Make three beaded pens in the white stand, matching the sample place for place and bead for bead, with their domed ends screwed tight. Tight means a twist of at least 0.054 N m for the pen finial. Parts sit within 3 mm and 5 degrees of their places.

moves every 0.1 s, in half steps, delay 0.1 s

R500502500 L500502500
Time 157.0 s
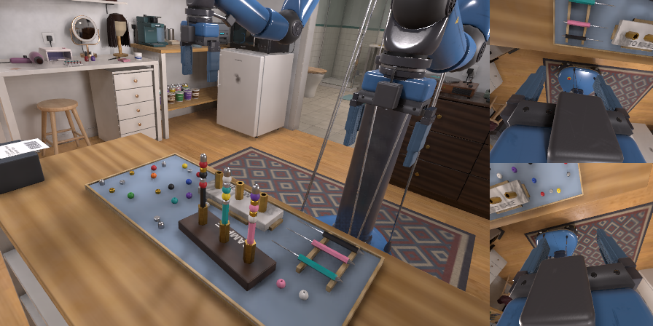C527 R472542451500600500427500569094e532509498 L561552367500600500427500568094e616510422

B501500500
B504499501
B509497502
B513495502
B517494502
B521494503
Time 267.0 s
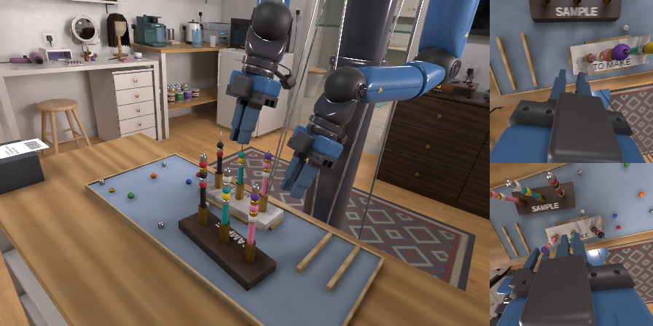C527 R501561389480596479427500568011e519521480 L529582379465591479447500585023e617521436

R504520501499500501508
R503512503
hold
hold
hold
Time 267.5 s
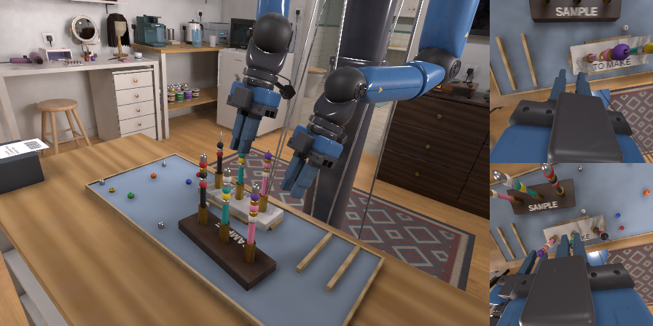C527 R501565389480595478427500568011e519521482 L529582379465591479447500585023e617521436

hold
R501498501
R501488501
R500476503 L500498503
R496470501 L500488503
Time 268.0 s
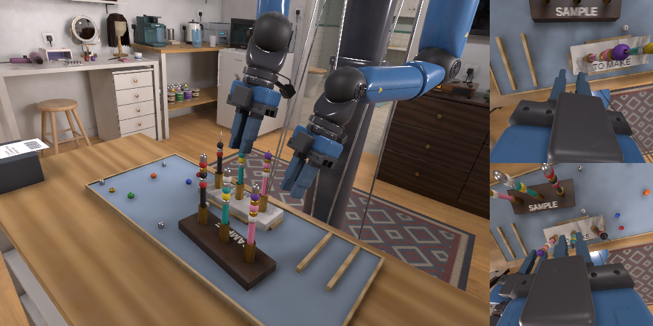C527 R501564389480596478427500568019e519521482 L529582379465591479447500585023e617521436

R489472503 L501474501501502499500
R470490504 L501450501503502494500
R450512506 L500428500503502492500
R431528506 L496412501504502490500
R416538509 L491406503504504490500
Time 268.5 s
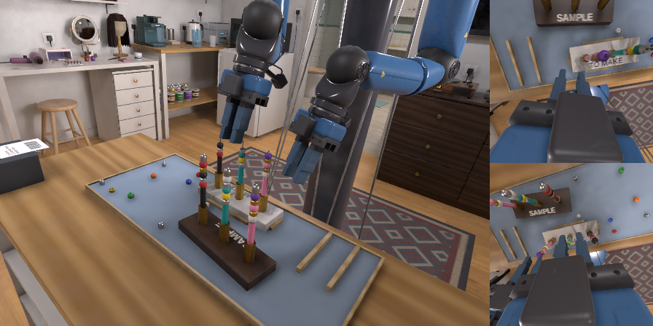C527 R495560390480596478427500568019e518521481 L529572379468593480449500586023e615521435

R409540510 L477420505506504489500
R408540508 L459442509507504487500
R408540508 L435470510507504487500
R408540508 L418498513506504489500
R406540510 L408516514506504489500
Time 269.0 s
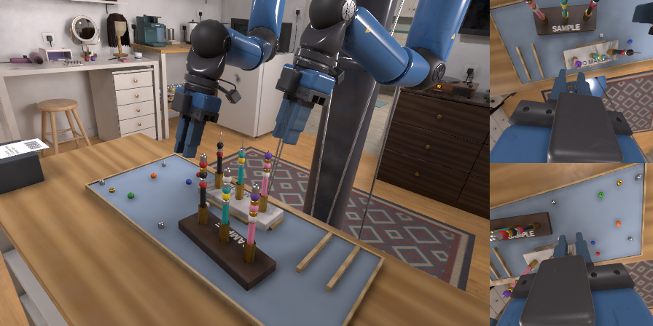C527 R470571392480596478427501568019e513520479 L520554380478597487452501588023e600522426

R406540510 L406528515507504490500
R408538508 L406536515506504492500
R411538508 L412542516506504492500
R411538508 L426550513506504492500
R416536509 L440558510504502493500
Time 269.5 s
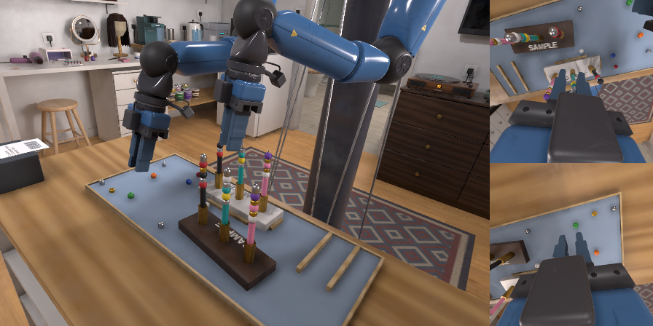C527 R444583394480596478427501568019e503517472 L494562384488599493455501589023e576518417

R432534507 L460564508504502493500
R450530506 L474566505504504493500
R473524504 L487570504503504494500
R493518501 L497570503503502494500
R503510503 L501568501504502496500
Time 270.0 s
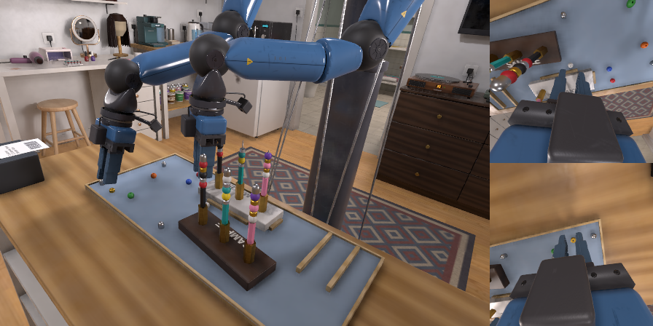C527 R427592395480596478427501568019e491512465 L483580386496600497458501591023e562511414

L503560500504502496500
L504544501
R501498501 L501524501
L501510501500500500500
hold
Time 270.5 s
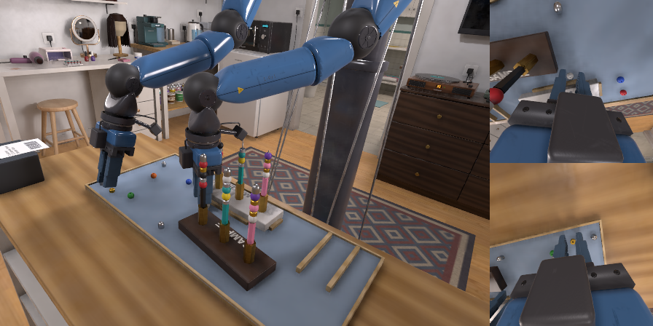C527 R427594395480596478427500568019e491511464 L483595386499600500459500591023e555506411

hold
hold
hold
hold
L504510501
L507520502
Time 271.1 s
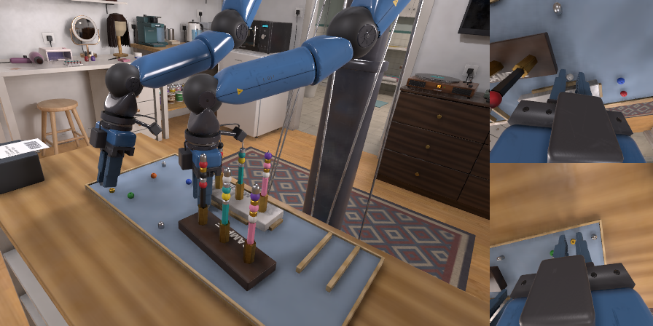C527 R427594395480595478427500568019e491511464 L483595386500600500459500591023e554506411

L504520501
L501516501
L501508501
hold
hold
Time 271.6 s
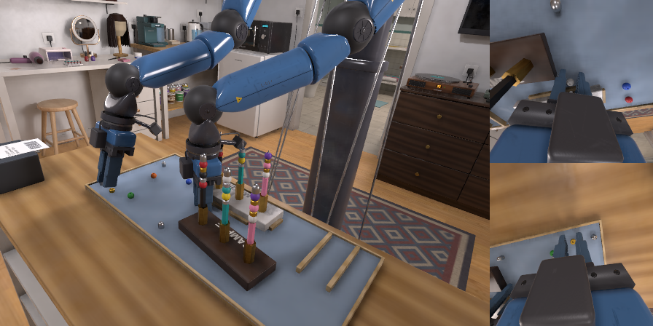C527 R427594395480596478427500568019e491511464 L483600386500600500459500591023e551504410

L504498501500500500489
hold
hold
hold
hold
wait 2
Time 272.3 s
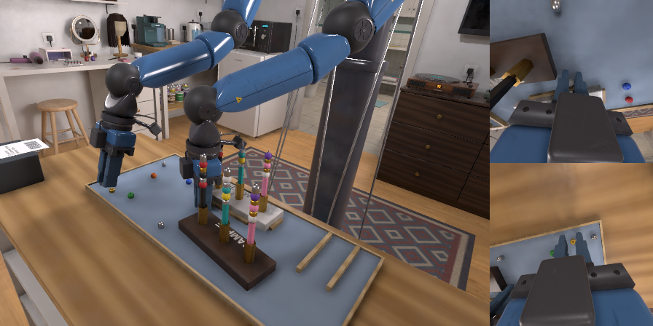C527 R427594395480596478427500568019e491511464 L483600386500600500459500591014e551504410

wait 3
L504496504
hold
hold
L504498501
hold
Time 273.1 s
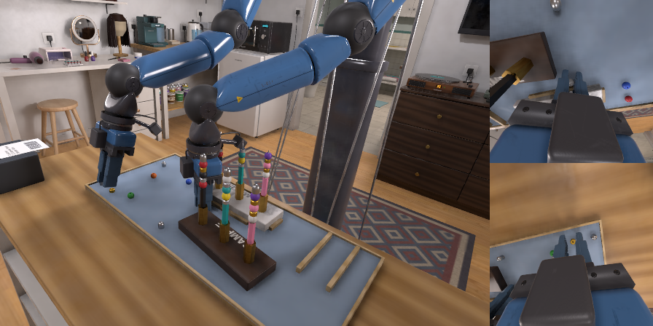C527 R427594395480595478427500568019e491511464 L483600386500600500459500591014e552504410

L504496501
L504486501499502499500
L503470503
L506446503497504500500
L513424504497506500500
L524408507496506499500
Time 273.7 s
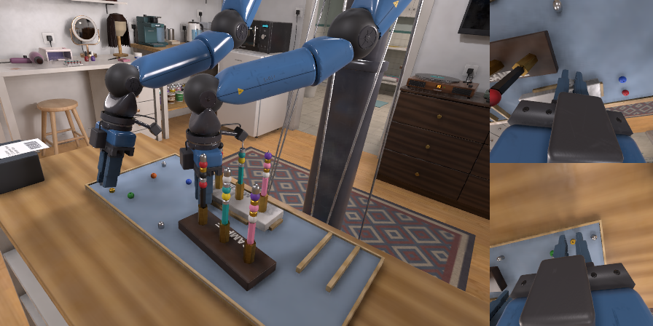C527 R427594395480596478427500568019e491511464 L484593386500600499461501592014e556508412

L532402510496508499500
L542404515497508497500
L549410516497506497500
L549420514497506497500
L545430512497506497500
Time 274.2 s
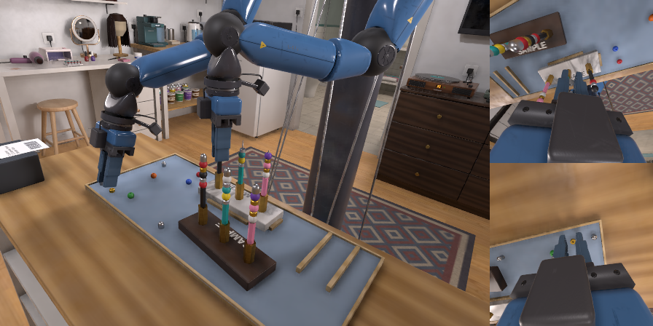C527 R427594395480596478427500568019e491511464 L493567389501600496467504594014e570515417

L532448510497506497500
L522466509
L513488504499502499500
L507506502499502499500
L504516501
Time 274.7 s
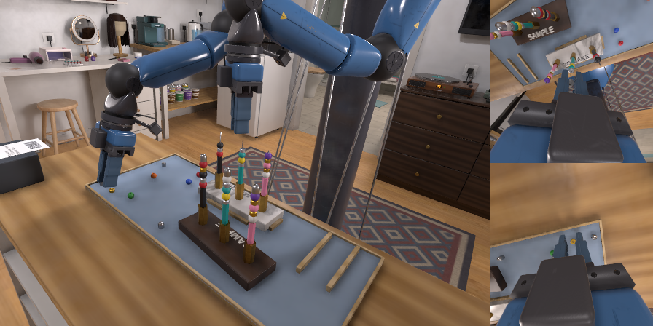C527 R427594395480595478427500568019e491511464 L501555391501600493471507595014e575517419

L501516501
L501508501
hold
hold
hold
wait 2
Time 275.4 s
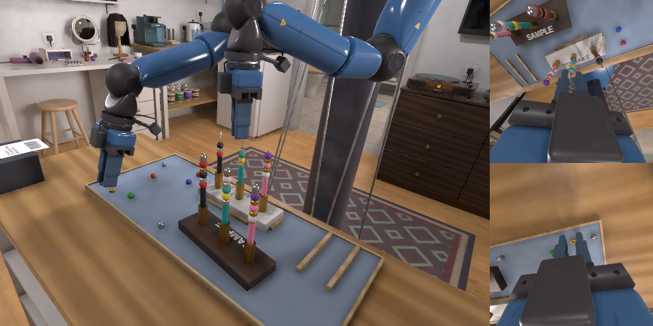C527 R427594395480596478427500568019e491511464 L501558391502600493471507595014e575517419

L501500501
L501502501
hold
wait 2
R501510501 L500504503
R500520503 L500508503
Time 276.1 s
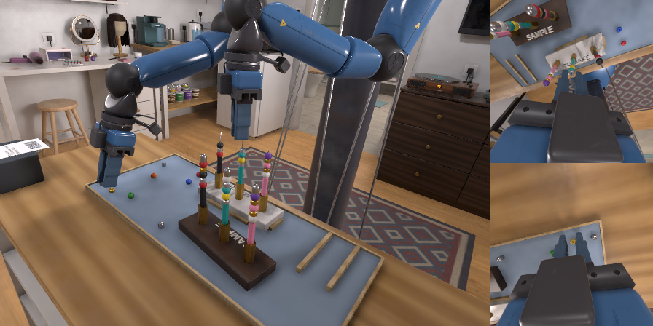C527 R427594395480595478427500568019e491511464 L501558391502600493471507595014e575517419

R500520503 L500508500
R501518501500500500490 L500508500
L500508500
L500506500
L501504501
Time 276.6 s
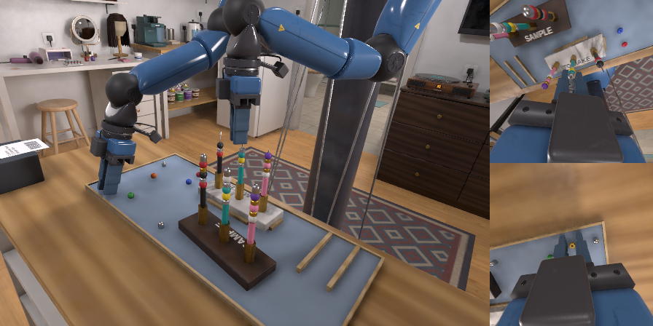C527 R427599395480596478427500568017e489510462 L501561390502600493471507595014e575517419

R504500504
hold
hold
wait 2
L501506501
L503514500
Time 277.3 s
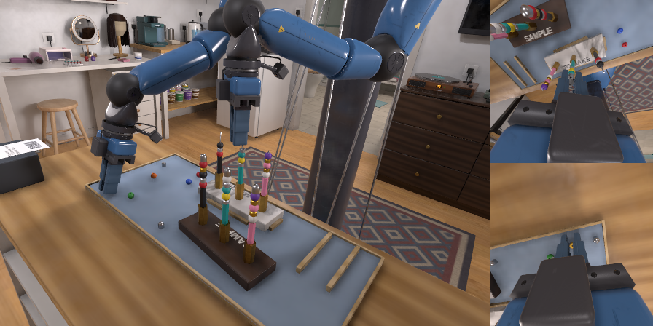C527 R427599395480596478427500568012e489510462 L501561390502600493471507595014e575518419

L504516501
L501512501500500500509
L501508501
hold
hold
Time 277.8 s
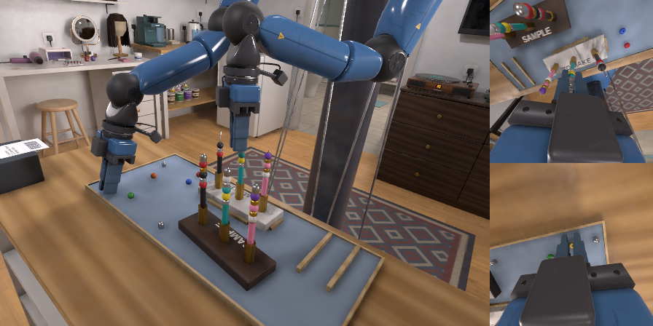C527 R427599395480596478427500568012e489510462 L501564390502600493471507595014e576518419

R501496501 L501498501
R503488503 L501488501
R507476502 L503478503
R527464502500498500500 L511474506500498500500
R549456505 L522474512500494500500
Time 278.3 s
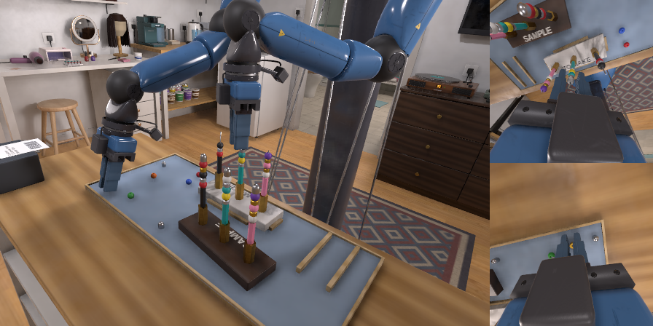C527 R427596395480596478427500568012e491511464 L501562390502600493471507595023e576518419

R568450507500496500500 L542486520500486500500
R579444507500494500500 L563500525500480500500
R585442507 L575510514500478500500
R585444507500496500500 L576514493500476500500
R586444506500494500500 L573518466500476500500
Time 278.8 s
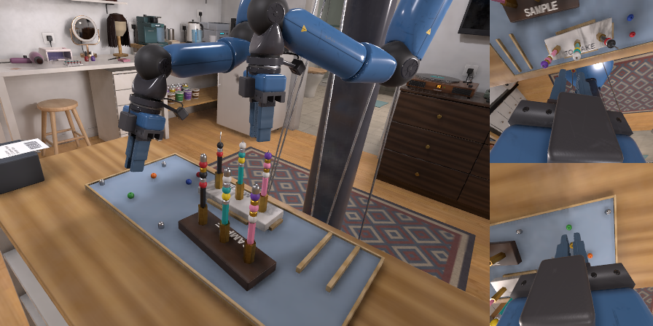C527 R445582396481596478425500566012e505518475 L514560394503600494458507590023e587521422

R585444504 L565520443500478500500
R583444506500496500500 L549520427500478500500
R585446507500494500500 L531518417499478499500
R585446507501494499500 L514514411499478499500
R582446507501496499500 L502512407499480499500
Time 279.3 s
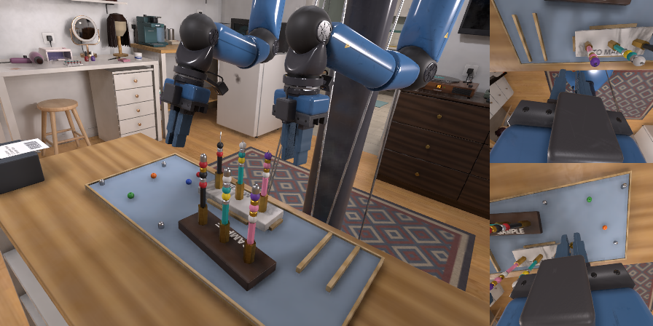C527 R469566398481595477422500562012e515521484 L529565378504600495439506579023e595522422

R572450505500496500500 L497512405499480499500
R564458505 L497510411499480501500
R548470504501498499500 L497508425499484501500
R534482503501498499500 L498506441497488500500
R518498502499498499500 L499504459497492500500
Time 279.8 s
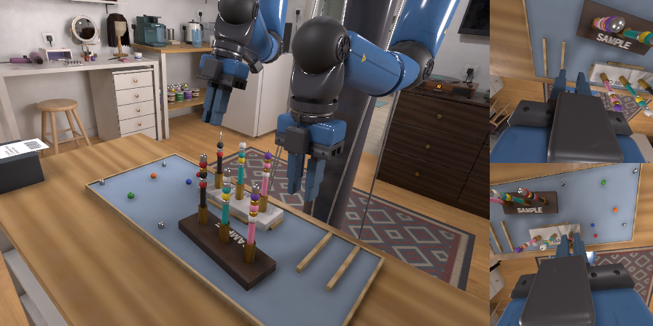C527 R487554399482596477420499560012e518522488 L529568354505600496425506566023e585519411

R508512503 L500502477500494500500
R503516503500498500500 L500498492
R501514501
R501508501 L501500501
R501502501
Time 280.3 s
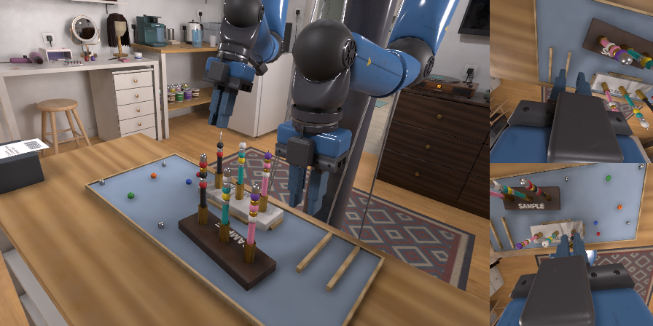C527 R489556399483596476419500558012e519522489 L529569347505600496422507563023e583518407

hold
hold
hold
R501504501
R503506503
R501508501
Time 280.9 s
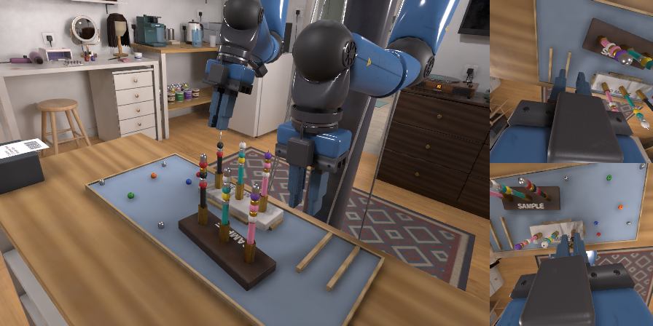C527 R489557399483596476419500558012e519522489 L529569347505600496422507563023e583518407

R500508500
R500508500
R500508500
hold
hold
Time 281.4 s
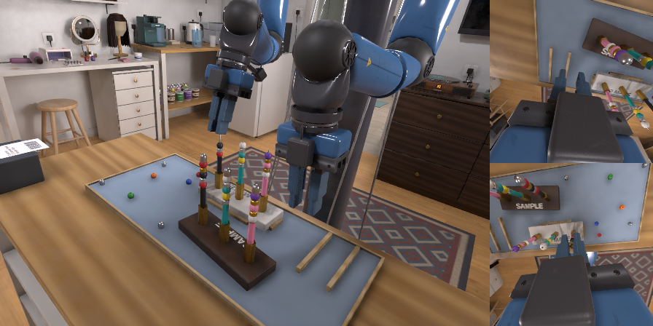C527 R489560399483596476419500558012e519522489 L529569347505600496422507563023e583518407

hold
R503510503
R503522503
R503526503
R503522503500500500507
R501512501
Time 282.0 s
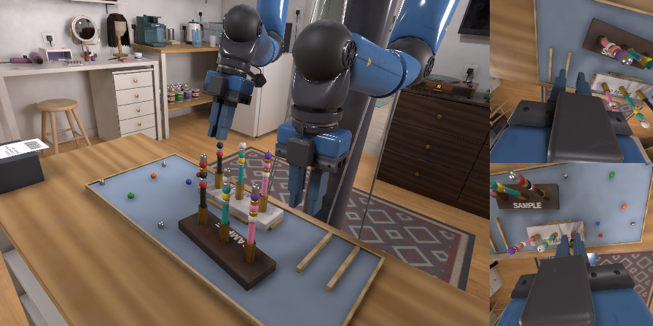C527 R489563399483596476419500558012e519522490 L529569347505600496422507563023e583518407

hold
R501500501
R501498501500500500504
R501486501
R500474503
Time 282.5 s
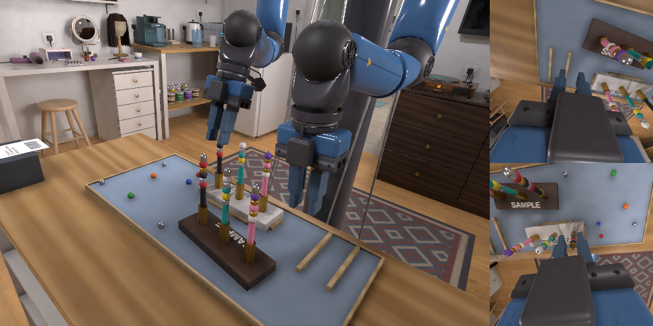C527 R489565399483596476419500558023e519522490 L529569347505600496422507563023e583518407

R496466510
R487464521500502500500
R472476543500504500500
R458492563500506500500
R452508571500506500500
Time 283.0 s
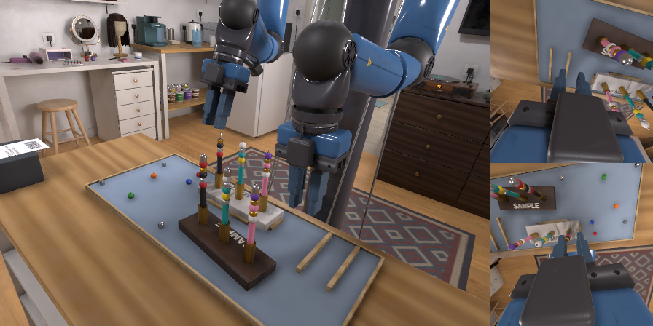C527 R485557404483596476420500560023e519522492 L529569347505600496422507563023e583518407

R454522570500508500500
R467542552501508501500
R481560529500506503500
R493572513499504501500
R499574504500504500500
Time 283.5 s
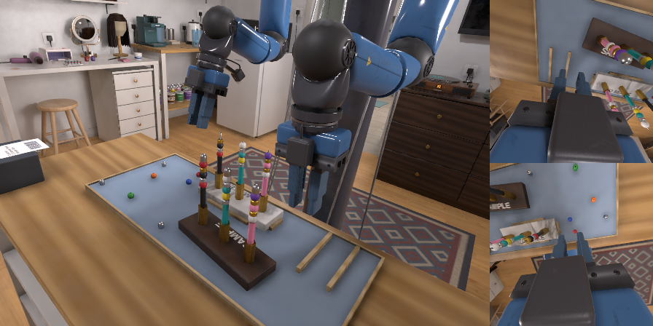C527 R475566419481596478424500565023e524522503 L529569347505600496422507563023e583518407

R500576503500504500500
R501574501500504500500
R503570503500504500500
R501562501499504501500
R501546501
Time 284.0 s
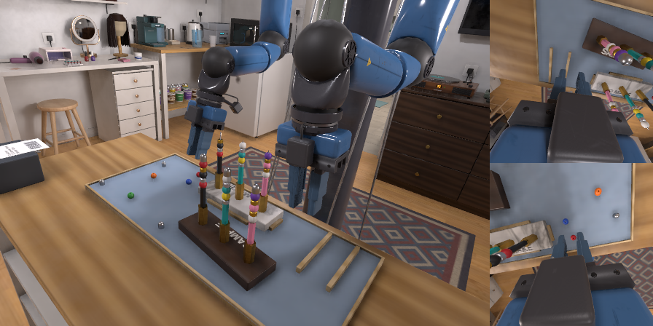C527 R474587419481596478426500567023e524522503 L529569347505600496422507563023e583518407

R501528501500502500500
R501512501
hold
hold
hold
hold
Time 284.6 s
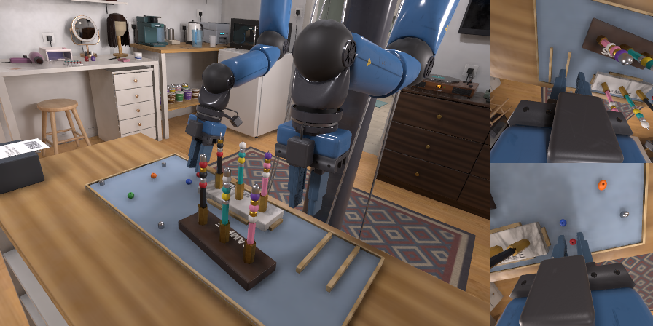C527 R474594419480596479427500569023e524522502 L529569347505600496422507563023e583518407

R501510501
R501522501
R500522500
R500518500
R501512501
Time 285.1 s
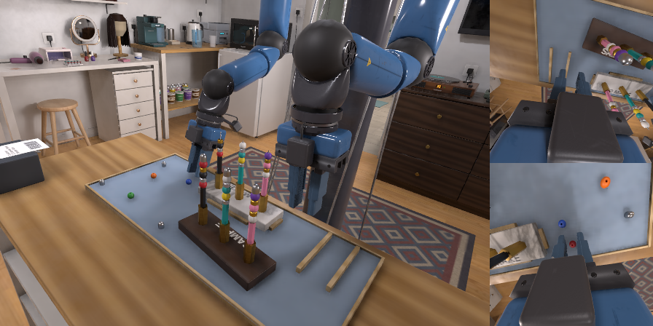C527 R474598419480596479427500569023e523522501 L529569347505600496422507563023e583518407

hold
hold
R503500503500500500489
hold
hold
hold
